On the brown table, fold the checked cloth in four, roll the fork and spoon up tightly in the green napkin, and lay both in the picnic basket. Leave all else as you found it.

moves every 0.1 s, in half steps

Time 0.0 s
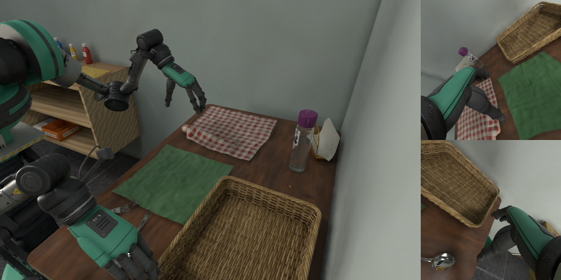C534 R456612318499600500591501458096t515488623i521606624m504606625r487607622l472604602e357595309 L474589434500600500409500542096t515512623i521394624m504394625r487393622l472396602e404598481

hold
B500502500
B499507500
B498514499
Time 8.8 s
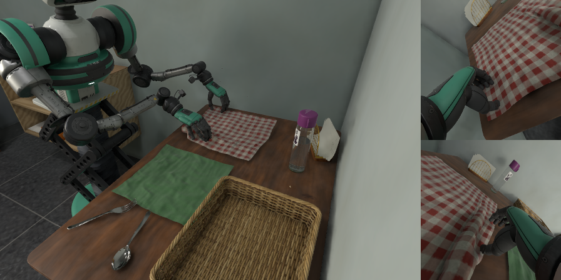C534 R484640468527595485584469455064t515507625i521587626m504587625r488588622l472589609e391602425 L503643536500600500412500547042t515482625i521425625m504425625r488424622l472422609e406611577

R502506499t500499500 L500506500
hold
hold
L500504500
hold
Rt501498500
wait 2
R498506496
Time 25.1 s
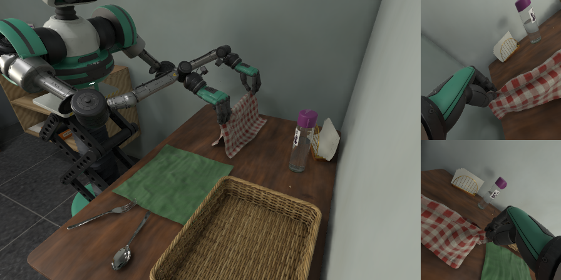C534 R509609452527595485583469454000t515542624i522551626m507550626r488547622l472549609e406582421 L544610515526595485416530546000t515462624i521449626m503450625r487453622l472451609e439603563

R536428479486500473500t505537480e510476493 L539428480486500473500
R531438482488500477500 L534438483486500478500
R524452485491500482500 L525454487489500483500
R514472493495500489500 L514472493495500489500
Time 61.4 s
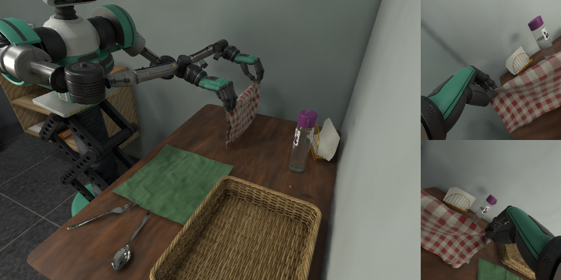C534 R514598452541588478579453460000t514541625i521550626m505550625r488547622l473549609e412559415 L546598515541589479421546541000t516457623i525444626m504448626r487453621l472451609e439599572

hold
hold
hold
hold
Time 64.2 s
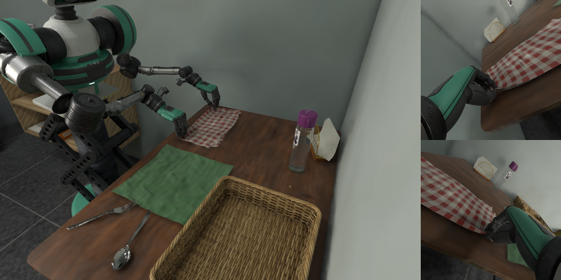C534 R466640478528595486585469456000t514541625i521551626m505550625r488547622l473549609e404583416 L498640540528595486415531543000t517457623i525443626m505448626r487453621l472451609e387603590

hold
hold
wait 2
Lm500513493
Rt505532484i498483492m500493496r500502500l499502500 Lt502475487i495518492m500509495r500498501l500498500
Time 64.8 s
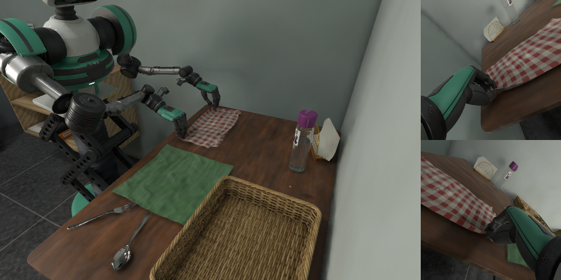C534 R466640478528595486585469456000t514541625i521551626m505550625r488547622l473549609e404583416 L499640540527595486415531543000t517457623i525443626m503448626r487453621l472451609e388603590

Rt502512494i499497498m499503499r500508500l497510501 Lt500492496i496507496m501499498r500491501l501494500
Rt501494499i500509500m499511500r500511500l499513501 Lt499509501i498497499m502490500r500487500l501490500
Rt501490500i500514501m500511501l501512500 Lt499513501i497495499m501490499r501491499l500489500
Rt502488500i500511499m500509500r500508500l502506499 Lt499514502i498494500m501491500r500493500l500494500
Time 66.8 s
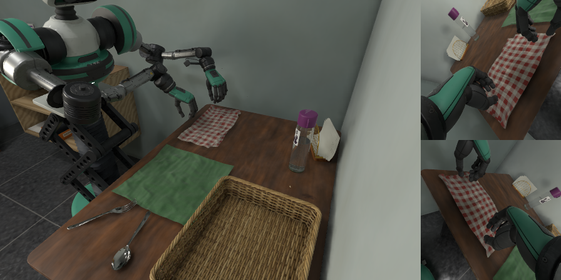C534 R470625490500600499600500509016t515531624i521563625m504562625r488563622l473565609e407572412 L500625526500600501450499586017t515469624i521437625m504437625r487437621l473435609e424589597

R530500536501444497500 L522500442497556499500e568502456
R529502535500444500500 L521500440497556499500e568508445
R529502535500444500500 L520500443500556500500
R532500535502442499500 L520500443500556500500
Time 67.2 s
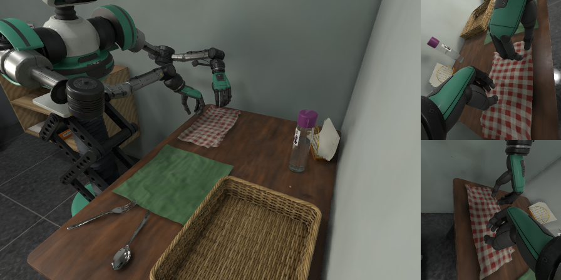C534 R476625498500600499588501547016t515531624i521563625m504562625r488563622l473565609e409569415 L504625514500600500488500599017t515469624i521437625m504437625r487437621l473435609e438590586

R532500535502442499500 L522500442500556500500
R532502535500444500500 L522498442497556499500
R530502536499446498500 L520498443497556499500
R525500532501452497500 L516498449500548500500
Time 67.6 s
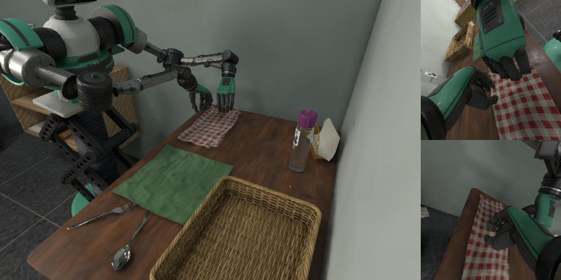C534 R483625505500600499562501578016t515531624i521563625m504562625r488563622l473565609e413569424 L509625502500600500528500596017t515469624i521437625m504437625r487437621l473435609e451589569

R519500524501460497500 L515498459502538499500
R512500514500476500500 L508498476499524498500
R504498507500490500500 L502498490499510498500
hold
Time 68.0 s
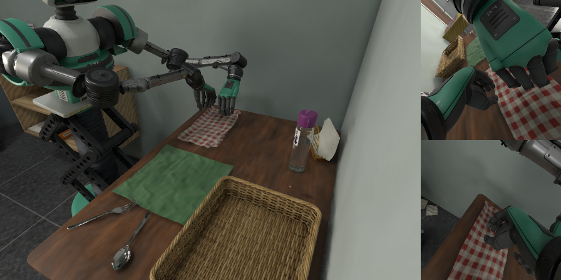C534 R486625509500600500546500589016t515531624i521563625m504562625r488563622l473565609e415570431 L511625496500600500546500589017t515469624i521437625m504437625r487437621l473435609e456587559

hold
R496518497t500497500i500502500m500503500r500502500l500503500e498502496 L500516500t500502500i500498500m500498500r500497500l500498500
R494538496t500492500i500508500m500508500r500508500l500508500 L500536500500498500500t500508500i500492500m500492500r500492500l500492500
R491556496502498499500t500487500i500512500m500512500r500510500l500511500 L497556499t500512500i500488500m500488500r500489500l500489500
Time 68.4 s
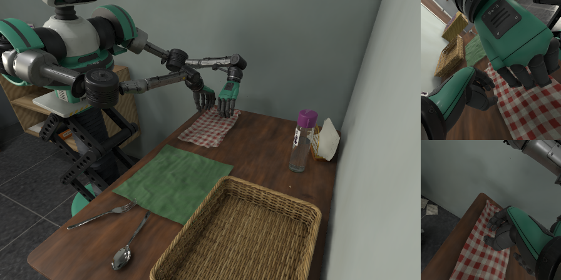C534 R485629509500600500546500589023t515528624i521566625m504566625r488566622l473568609e414570431 L511629496500600500546500589022t515472624i521434625m504434625r487434621l473432609e455588559

R489564497t500490500r500510500l500510500 L500562500498498501500r500490500l500490500
R491560496m500505500 L498560501m500495500
R495548498l500502500 L500550500500498500500
R497534499 L499534498
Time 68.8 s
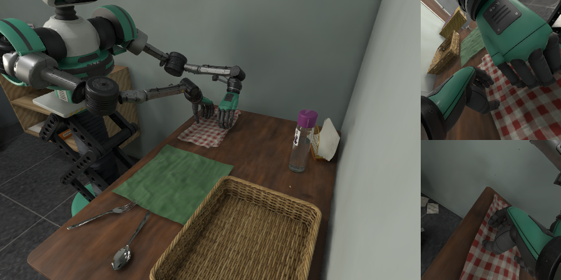C534 R484641508500600501545499589041t515519624i521575625m504575625r488576622l472578609e412577432 L510641496500600499545501589041t515481624i521425625m504425625r487424621l473422609e454591558

R498524501 L500522500
R500512500 L498512501
hold
R500510500500498500500
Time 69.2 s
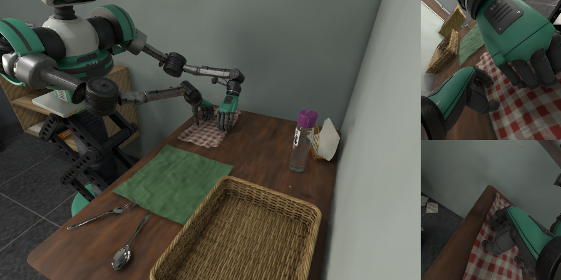C534 R483643508501600501545499589042t515518624i521575625m504575625r488576622l472578609e412578433 L510643496501600499544500590042t514482624i521425625m504425625r487424621l473422609e453591557

Lm500499501
hold
R501510497t501501501m500501500 Li500499501
R501510497498500501500 L501510502m500498501
R502510499496500502500i500500501
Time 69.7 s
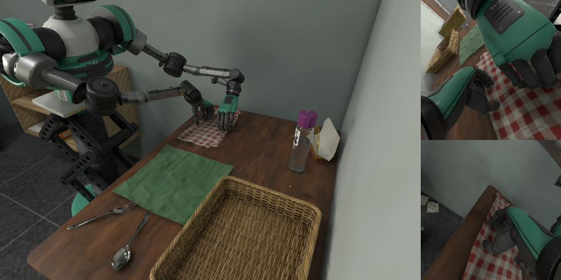C534 R483643508501600500544500590042t515518624i521575625m504575625r488576622l472578609e412578433 L510643496501600499544500590042t515482624i521425626m504425625r487424621l473422609e453591557

hold
Lt501500501
hold
Ri500502500
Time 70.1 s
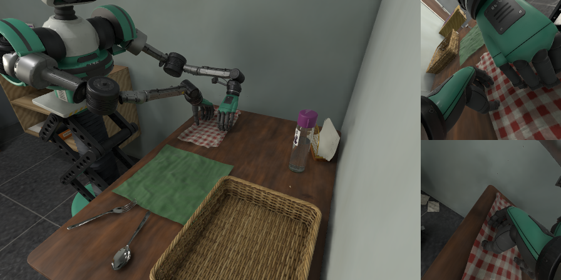C534 R483643508500600499544501590042t515518625i521574626m504576625r488576622l472578609e412577434 L510643496500600499544500590041t515481625i521425626m504425625r487424621l473422609e453591557

Rt500504500i500497500m500498500r500497500l500498500 Lt501497500i500504500m500502501r500502500l500502500
Rt500506500i500494500m500496501r500494500l500496500 Lt500494499i500507499m500505500r500505500l500504500
Rl500496500 Lm500505500
Rt500506500i500494500m500495500r500494500l500495500 Lt500495500i500506500m500505500r500505500l500504500
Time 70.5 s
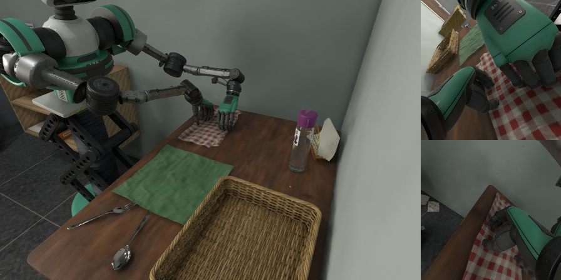C534 R483643508500600499544501590035t515521625i521570626m504572626r488571622l472574609e412577434 L510643496501600499545500590033t515478624i521431625m504429625r487428621l473426609e453591557

Rt500506500i500494500m500494500r500494500l500495500 Lt500496500m500505500r500504500l500504500
Rt500506500i500494500m500494500r500494500l500495500 Li500504500m500504500r500505500l500504500
Rt501506500i500494500m500495500r500494500l500495500 Lt501496500i500506500m500505500r500504500l500505500
Rt501507500i500493500m500494500r500494500l500495500 Lt501496500m500504500r500504500l500505500
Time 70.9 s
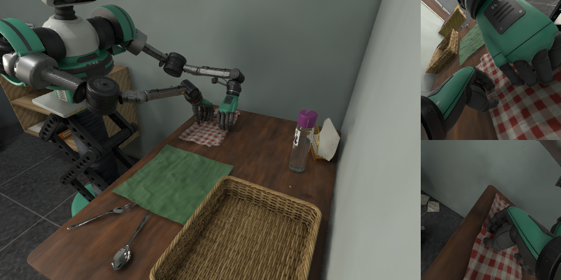C534 R483643508500600499544501590024t514526625i521564626m504565626r488564622l472568609e412577434 L510643496501600499544500590024t514475624i521436625m504435625r487434621l472431609e453591557

Rt501507500i500493500m500494500r500494500l500495500 Lt501495500i500505500m500504500r500504500l500505500
Rt500507499i500493499m500494499r500494500l500494500 Lt500495500i500506500m500504500r500504500l500506500
Rt500507499i500493499m500494499r500494499l500494500 Lt500495500i500505500m500504500r500505500l500506500
Rt500506500i500494500m500495500r500494499l500494500 Lt500495500i500506500m500504501r500505500l500506500
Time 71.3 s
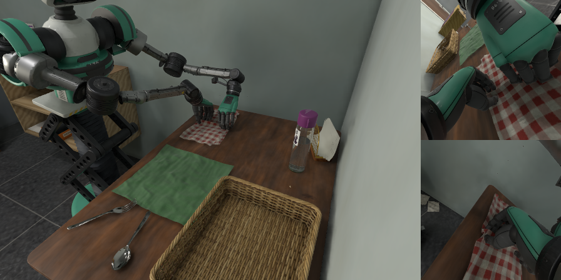C534 R483643508500600499544501590008t514534624i521555625m504558625r488556622l472561609e412577434 L510643496501600499544500590013t515470624i521443626m504441625r487439621l472438610e453591557

Ri500495500m500496500r500494500l500494500 Lt500495500i500506500m500504501r500505500l500506500
Rt501506500i500494499m500495500l501494500 Lt500495500i500506499m500505500r500505500l500506500
Rt501502499i500493498m500495500r500495500l501494500 Lt500494500i500507499m500505500r500505500l500506500
Ri500497499m500495500l500494500 Lt500498499i500507498m500505500r500505500l501506500
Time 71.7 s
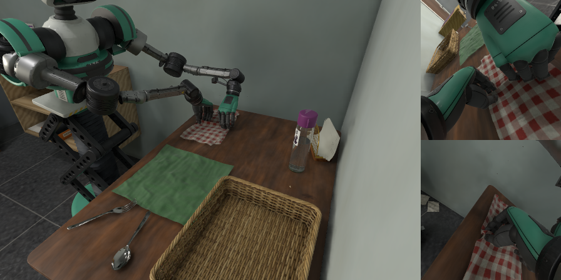C534 R483643508500600499544501590004t514534626i522552626m504553626r487550622l472553610e412577434 L510642496501600499544500590006t515468625i521448626m504446626r487445622l472446610e453591557

Rm500494499 Lt500498499m500505500r500505500l501505500
Rt501511497i499495498m500498498 Li499502499m500506499r500505500
Rt503525491i498488495m501495497 Lt501490498i499504499m500502499r500505500
Rt505538483i498481491m501492495 Lt503476492i498511496m500504497r500503500
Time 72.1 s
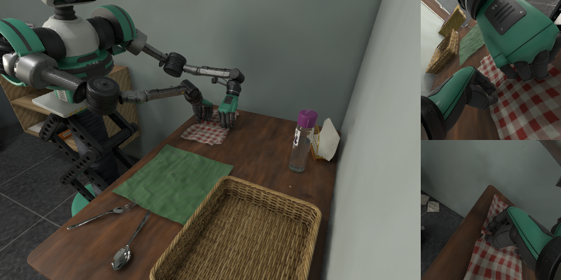C534 R483643508500600499544501590001t514535625i521551625m504551625r487548622l472549610e412577434 L510643496501600499545500590004t515469625i521449626m504450625r487452622l473451610e453591557

Rt506540480i498479490m501490495 Lt505463484i498519491m501508495
Lt505461480i498521489m501510494
Lm501510495
hold
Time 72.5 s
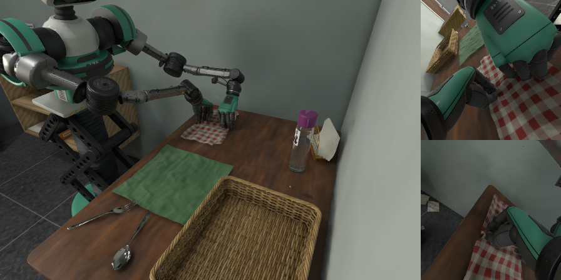C534 R483643508500600499544501590000t514536625i521551626m505552625r487549622l472549610e412577434 L510643496501600500544500590000t515465624i521450625m505450625r487453622l473451610e453591557

R499512498i497478489 Lt505462481
hold
hold
R502498499t506539479 L498496501i498522489
R503480501501500502500 L499478503503500501500
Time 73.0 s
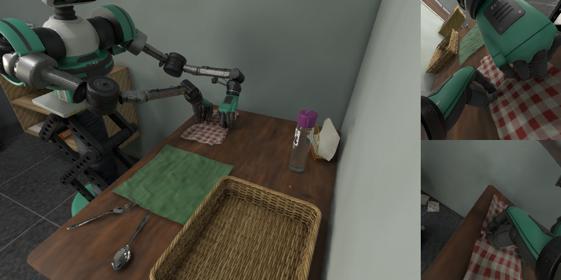C534 R483643508500600499544501590000t514536625i522551626m505552626r487549622l472549610e412577434 L510643496501600499544500590000t515464624i521450626m507449625r487453622l473451610e453592557

R505454506504500500500 L503450505503500501500
R507428514506500499500 L504426512504500500500
R510412520505500497500e514462497 L506412520505500497500m498512494
R514406527507500496500e515458503 L512406528507500496500
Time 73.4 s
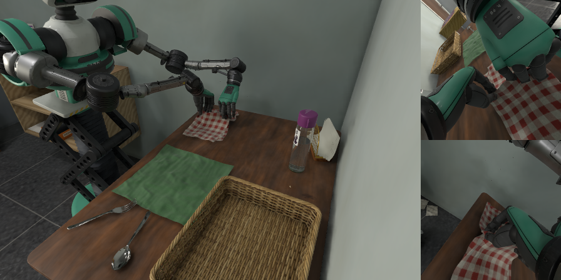C534 R485629511501600502544498590000t515536625i521550625m505552626r487548622l472549610e414572432 L511629498501600503544497590000t515464624i521450625m508449626r487453622l473451610e455588560

R515406533509500495500e514458509 L516406532510500497500
R516406537510500497500e514450513 L517406534510500497500
R517408538509500495500e515446517 L516408536509500495500
R517412538511500495500e515444520 L517410538511500495500e520452512
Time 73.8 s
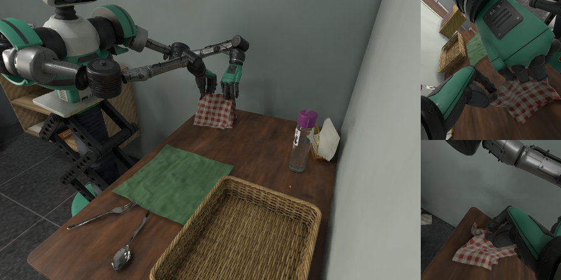C534 R489610518504600508544491589000t515536624i521550625m505552626r487548622l472549610e417562435 L515610506504600509544490589000t515464624i521450625m509449626r487453622l473451610e459580563

R515424533509500495500e510454520 L516422532509500495500e520448512
R513438525507500496500e505470518 L513440525508500498500e515452512
R507466514e503488510 L506470515e509472509
L503488505e502490504
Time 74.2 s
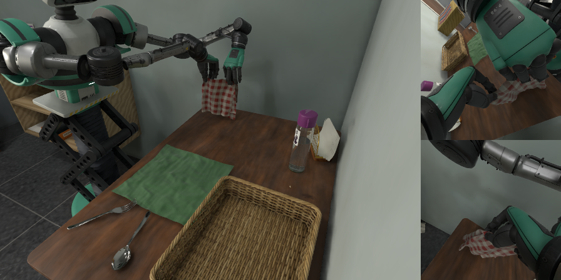C534 R492597524506599513544485589000t515536624i521550625m505552626r487548622l472549610e419555439 L518597511506599514544484588000t515464624i521450625m509449626r487453622l473451610e462571565

hold
hold
hold
hold
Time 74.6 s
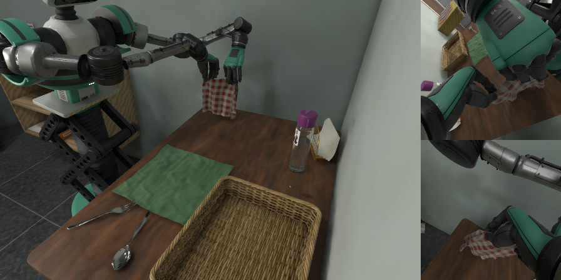C534 R492597524506599513544485589000t515536624i521550625m505552626r487548622l472549610e419555439 L518597511506599514544484588000t515464624i521450625m509449626r487453622l473451610e462571565

R496514493502500499500 L496514493
R492530484 L491530482501500497500
R483544466 L481546467
R474548450 L474550450499500498500
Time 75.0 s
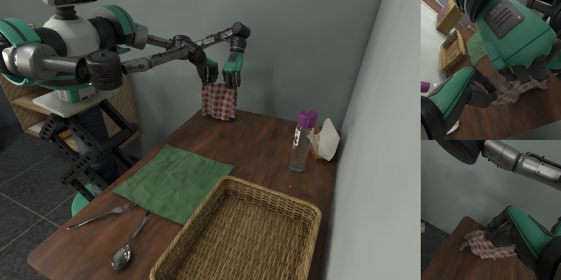C534 R490602521507599514544484588000t515536624i521550625m505552626r487548622l472549610e418558434 L516602508507599515544484588000t515464624i521450625m509449626r487453622l473451610e461574565

R466546434 L466546434
R462540425e469520413 L461540423
R461540419500500500500e468516415 L460538422
R462540423e463518424 L462542423
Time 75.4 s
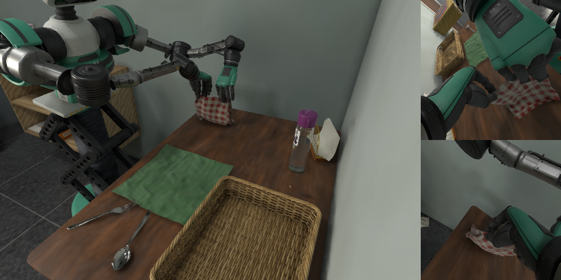C534 R483611506507599514544484588000t515536624i521550625m505552626r487548622l472549610e412563417 L508611493507599514544484588000t515464624i521450625m509449626r487453622l473451610e460580560

R463548429e463522436 L464546426
R466552434498500501500 L468552433498500501500
R469560440496500502500 L469558440496500502500
R473562444 L472562445
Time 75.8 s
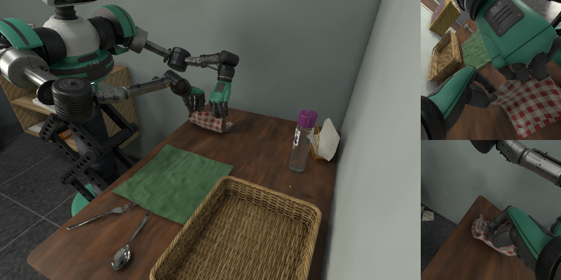C534 R476622492507599513544485588000t515536624i521550625m505552626r487548622l472549610e404568405 L501622479506599514544485589000t515464624i521450625m509449626r487453622l473451610e459585553

R476562449496498502500 L474562448496500500500
R477558451496500502500 L477558451496500500500
R479552455496500502500 L480552456496500502500
R480546461496500502500 L480544461496500502500
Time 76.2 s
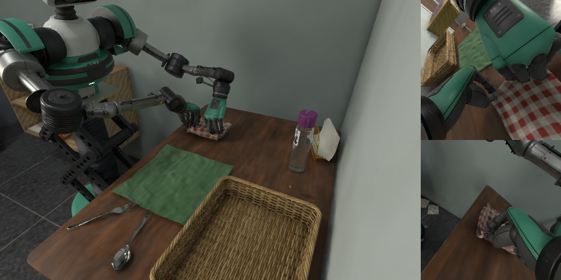C534 R471635481506599511544487589000t515536624i521550625m505552626r487548622l472549610e398573399 L496635468505599511544487589000t515464624i521450625m509449626r487453622l473451610e456590547

R484536470497500504500e486506487 L484534470496500500500
R489524479496500502500 L489524479
R494512488 L495514489
L497504495
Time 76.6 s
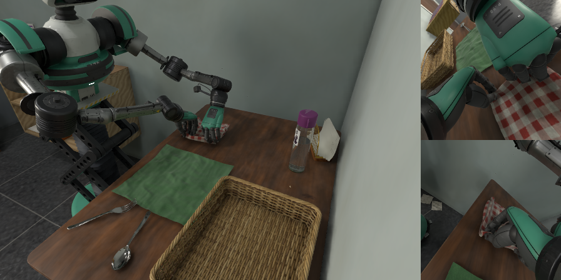C534 R468640476505599509544489589000t515536624i521550625m505552626r487548622l472549610e395574397 L494640463505599510544489589000t515464624i521450625m509449626r487453622l473451610e455592544

hold
hold
hold
hold
Rt505535483i498482491m499490495r500501500l500501500 Lt504465483i498519491m496510494r500499500l499499500
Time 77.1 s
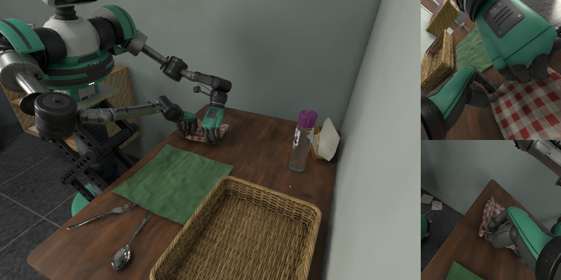C534 R468640476505599509544490589000t515536624i521550625m505552626r487548622l472549610e395574397 L494640463505599509544489589000t515464624i521450625m508449626r487453622l473451610e455592544

Rt503521491i499494496m499498497r500506500l499506500 Lt502480492i499505497m496502497r500493500l499495500
Rt501502498i500509500m499507499r500512500l499513501 Lt500498499i500493500m498493499r500491500l499489500
Rt501494500i500512500m500510500l500511500 Lt500505500i500490499m500489500r500488500l500488500
Rt501492501i500510500m500509500r500508500l501507500 Lt500507500i500489499m500490500r500490500
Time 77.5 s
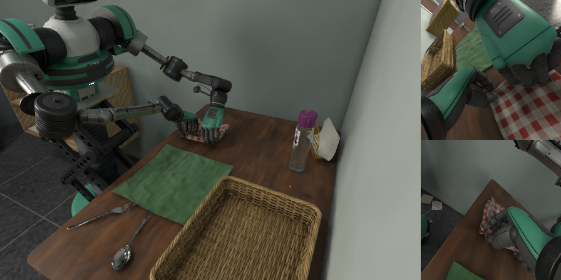C534 R468640476505599509544490589010t515535624i521560625m504560625r487559622l472561610e395574397 L494640463505599509544489589009t515465624i521442625m505440625r487442621l472439610e455592544

Rm500505500r500505500l501505499 Lt500506501m499495500l501494500
Rt500498500i500501500m500501500 Li500497501
Lm500501500
R497498495i500499500 L498498496498500501500t500499500i500502500
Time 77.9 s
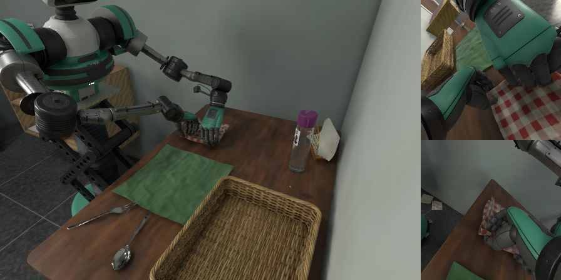C534 R468640476505599509544490589017t515531624i521563625m504563625r487563622l472565609e395574397 L494640463505599509544489589018t515470625i521437626m504437625r487437622l473435610e455592544

R493496486496500502500 L494494488496500502500i500501500
R489486479493500504500 L489488479496500505500
R486472473491500505500 L486480473491500505500
R489452474491502505500 L488464477491500505500
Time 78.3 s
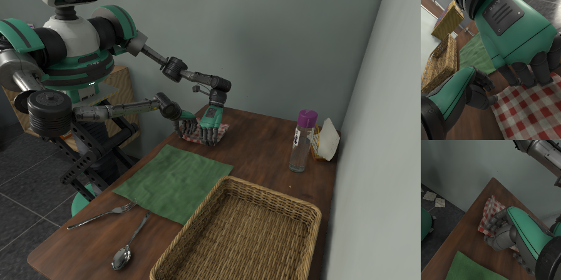C534 R466636471503600504545495589016t515531624i521562625m504563625r487563622l472565609e394571394 L492637459503600505544495589016t515469624i521437626m504438625r487437622l473435610e454593542

R492434480492502506500 L493446490491500505500
R492438462494510505500 L496438502493490504500
R487460421497522504500e456466453 L498444510495474503500
R482482386502532504500e429474440 L496460513496460502500
